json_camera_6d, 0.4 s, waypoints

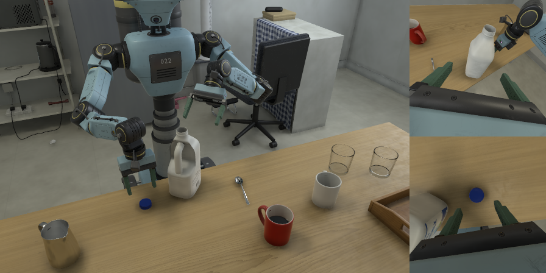R -209 167 1075, 7 89 45, -91 25 -34, 72. L -13 -65 1144, -32 89 -33, -93 -22 29, 110. Camera 784, -2 -84 -54
{"right": {"position": [-0.209, 0.167, 1.075], "rotation": [0.418, 0.384, -0.823, -0.906, 0.248, -0.345], "gripper": 0.072}, "left": {"position": [-0.013, -0.065, 1.144], "rotation": [-0.188, -0.397, -0.898, -0.929, -0.224, 0.294], "gripper": 0.110}}

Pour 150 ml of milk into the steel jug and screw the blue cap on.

{"right": {"position": [-0.198, 0.181, 1.063], "rotation": [0.420, 0.482, -0.769, -0.907, 0.241, -0.344], "gripper": 0.072}, "left": {"position": [-0.036, 0.015, 1.166], "rotation": [-0.203, -0.385, -0.901, -0.939, -0.184, 0.290], "gripper": 0.110}}
